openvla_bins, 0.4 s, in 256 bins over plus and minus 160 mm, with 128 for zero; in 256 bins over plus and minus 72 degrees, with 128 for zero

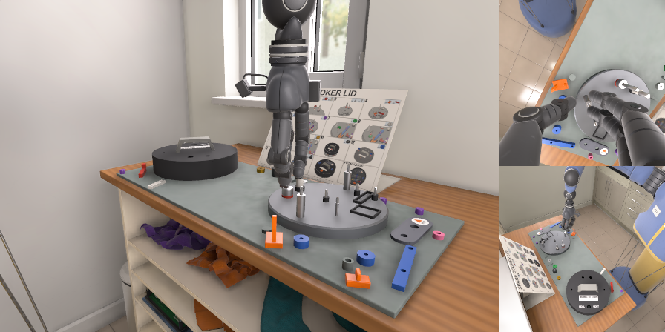R 67 8 537, 4 93 36, 34 -35 87, 19, tips 0 -21 177, 15 20 178, -15 20 178. Base. Camera 278, -1 -96 -27

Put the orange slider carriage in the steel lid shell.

113 157 92 127 168 139 31 128 128 128 128 128 128 128 128 128 128 128 128
